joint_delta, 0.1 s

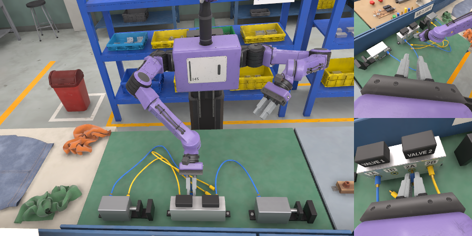R joints 103 16 49 83 35 53 85, 689 -91 57, 74 -3 -67, -3 -100 1, 12. L joints 91 77 108 120 91 64 -27, 508 189 309, 47 -63 -62, -80 -60 0, 23. Torso joints 764. Base. Camera 1293 -40 972, -76 -9 -64, -4 99 -9

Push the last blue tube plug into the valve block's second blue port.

R488490505463519484480488 L499498499497500500499500 B500500500
